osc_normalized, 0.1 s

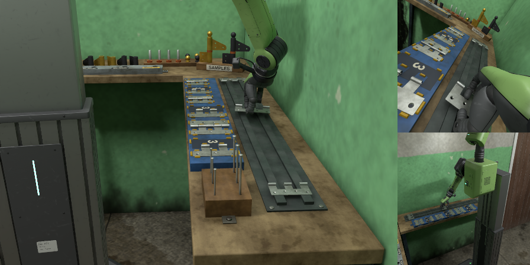R 41 -552 15, 2 11 -99, 99 -16 0, 12, tips 18 28 107, 18 65 108, 6 44 66, -10 41 59. Base. Camera -1055 -229 406, 92 -15 -37, -16 -99 0

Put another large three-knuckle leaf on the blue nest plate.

[0.065, 0.014, 0.031, 0.030, 0.004, 0.000, 1.00, 0.000, 0.000, 0.000, 0.000, 0.000, 0.000, 0.000, 0.007, -0.009, 0.000, 0.008, -0.007, 0.000, 0.000, 0.000]
